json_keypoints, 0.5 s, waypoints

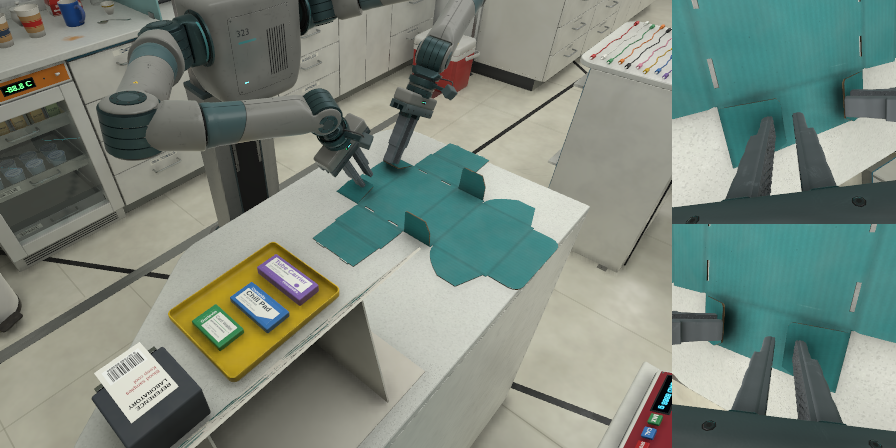R 552 -29 38, -3 50 -87, 6 -86 -50, 20. L 545 79 38, 3 -50 -87, 7 -87 50, 20. Base. Camera 1212 -675 718, -57 48 -67, 66 75 -2
{"right": {"points": [556.1, -88.7, 141.7, 550.8, -11.4, 47.8, 553.3, -46.3, 27.6]}, "left": {"points": [541.0, 138.4, 142.6, 545.9, 61.6, 48.3, 543.3, 96.3, 28.4]}, "base": [0.0, 0.0, 0.000]}

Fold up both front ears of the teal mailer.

{"right": {"points": [616.5, -138.4, 215.4, 612.9, -78.3, 106.1, 617.7, -144.8, 90.8]}, "left": {"points": [591.9, 197.9, 215.6, 596.0, 138.7, 106.0, 591.1, 204.4, 91.1]}, "base": [0.1, 0.0, 0.000]}
